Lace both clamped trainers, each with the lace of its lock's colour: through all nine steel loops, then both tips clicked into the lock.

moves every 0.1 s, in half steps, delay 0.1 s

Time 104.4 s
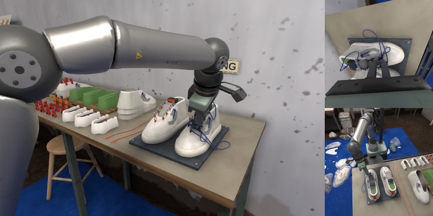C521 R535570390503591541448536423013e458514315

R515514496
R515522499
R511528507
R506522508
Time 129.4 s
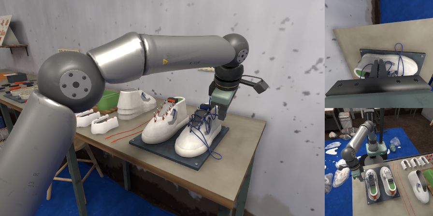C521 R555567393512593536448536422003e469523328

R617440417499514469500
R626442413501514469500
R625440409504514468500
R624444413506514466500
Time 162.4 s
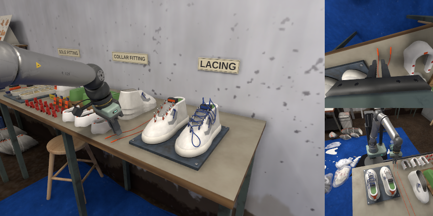C521 R463591410522595522429500570013e422518313

R499528498489498512500e483512535
R498522500
R502516500
R500510500
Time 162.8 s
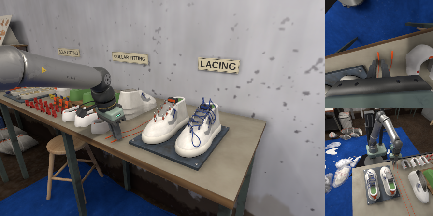C521 R463596410514598515428500569013e419520319

hold
hold
R500500500500500500488
hold
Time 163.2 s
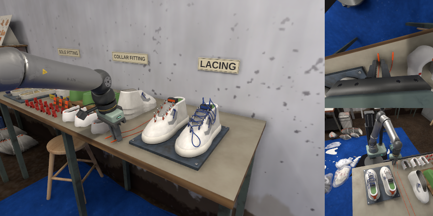C521 R463597410514598515428500569013e419520320

hold
hold
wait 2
R495474495
R495446488503496497500
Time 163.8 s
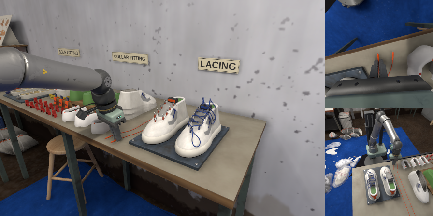C521 R463597410514598515428500569004e419520320

R516422492516478483500
R543414502530458470500
R557430510531442466500
R557458518522432468500
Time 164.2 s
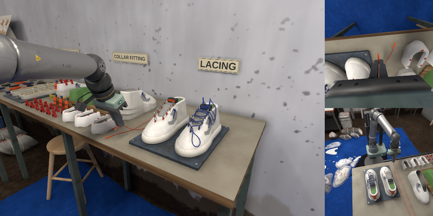C521 R469580409523591534414502552004e428517305

R546480522509432473500
R536490521497438477500
R530494520493438478500
R528496513491432477500
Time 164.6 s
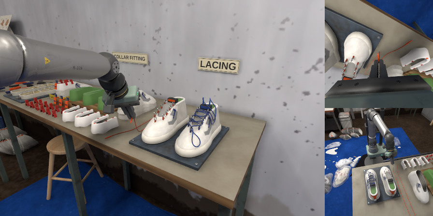C521 R478575413519585549402519505004e433516300

R525496508491426477500
R522496503491420479500e482508555
R521496499492416482500e491512562
R520496495494412482500
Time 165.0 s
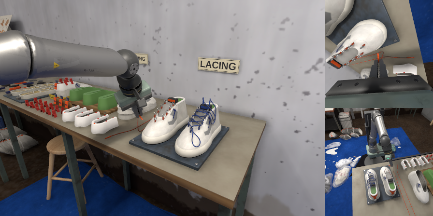C521 R483574415504587550420532450004e428518311

R523496491494410484500
R521500489498426493500
R519506490502450507500
R513502491504472509500
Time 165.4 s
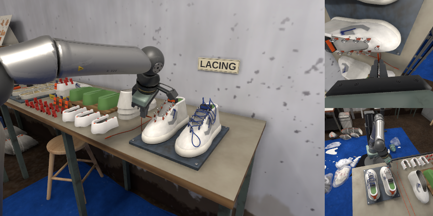C521 R488574413482588543463535414004e432521324

R505502497
hold
hold
R500500498500500500500
R502500499
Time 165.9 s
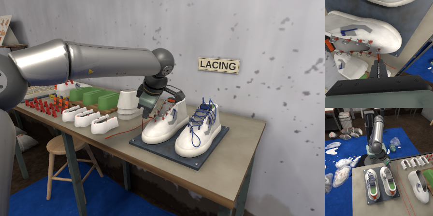C521 R489574412476587543469535411004e435523328

R507500498
R509502498
R509502496
R511504497498506493500
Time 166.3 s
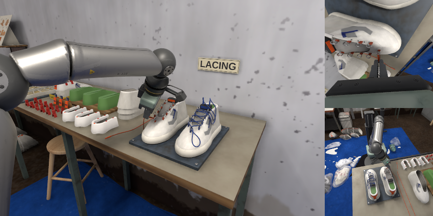C521 R490575411476587543470535411004e435523328

R515504499495514486500
R518506500491528477500
R519508498489538469500e460492480
R513504499490532473500e464494487
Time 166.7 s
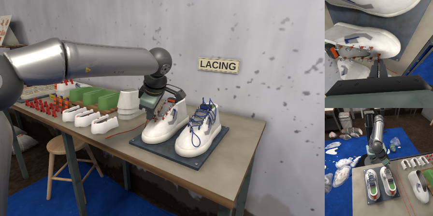C521 R494576411489590541463535414004e433522326

R506500501492520482510
R504500499496508491509
R500502500499502498500
hold
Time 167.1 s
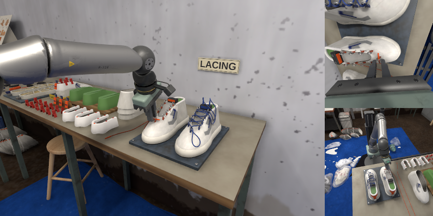C521 R495576411509593537454537419014e427521324

R500498500
R497488495
R496478493500500502500
R505476487506504510500
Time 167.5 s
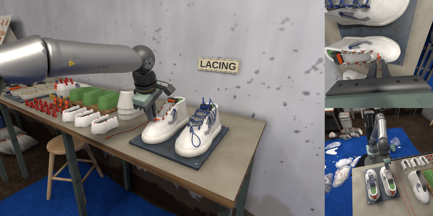C521 R495575411509593536454536419013e427521324

R516482483510506517500
R518492486509504513500
R512502493
hold
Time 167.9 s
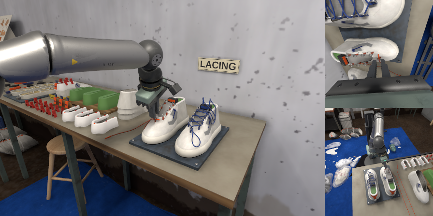C521 R498572408503591541449536422013e430520322

hold
hold
R509506498503498505500
R517514496504496509500
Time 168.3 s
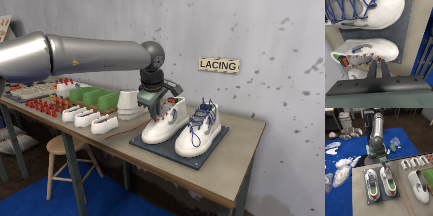C521 R498572407503591541448537423013e430520322

R516524500502498507500
R508530508
R504522507
R501512504
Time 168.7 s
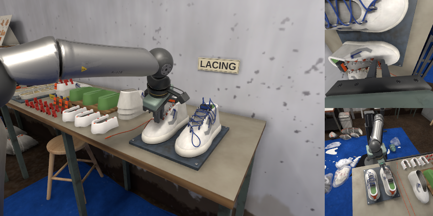C521 R501577407498590543448536422013e432522325

hold
hold
hold
R500500500500500500488
hold
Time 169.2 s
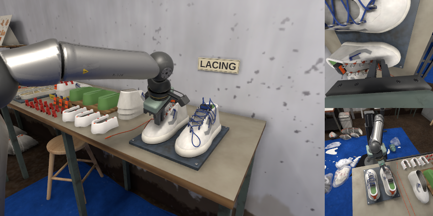C521 R502578408498590543448536422012e433522326

hold
hold
hold
hold
R513500491
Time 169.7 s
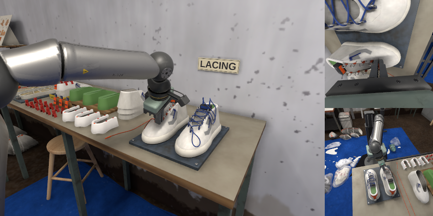C521 R502578408498590543448536422004e433522326

R527496482501506502500
R533486475506534510500e500498492
R529478474510564519500e487492476
R506476483512584526500e477486459
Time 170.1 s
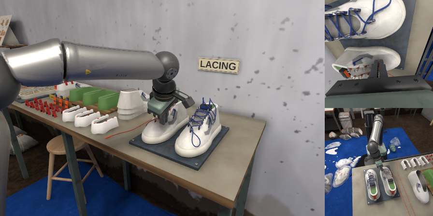C521 R506577404500589545439535429004e433522325

R485480494510594527500e468486455
R470484505508598527500e461490464
R467488510509600529500e451498490
R466494514513598530500e435510523
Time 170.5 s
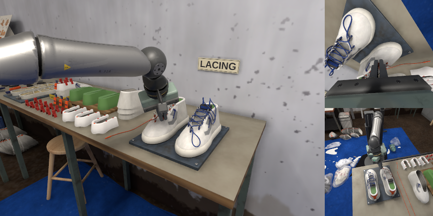C521 R504572403515587547403523489004e427519316

R466498521515596530500
R468498523517598531500
R469500525519596531500
R468502531521596532500
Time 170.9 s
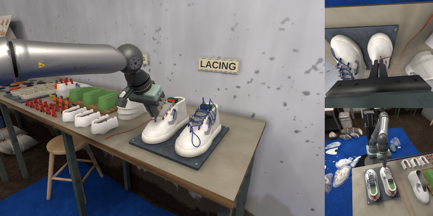C521 R497571406528587540420498560004e411524325

R466502537521596532500e445560583
R460508544521592532500e457562582
R456516553519586533500e474560574
R447528565517570533500e487554563
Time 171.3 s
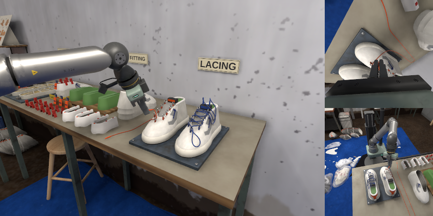C521 R489572415533589532482473595004e398536343

R432538576512548528500e488546549
R409528579506518516500e477532525
R392516572502492509500e472518506
R400508556499480504500e476508496
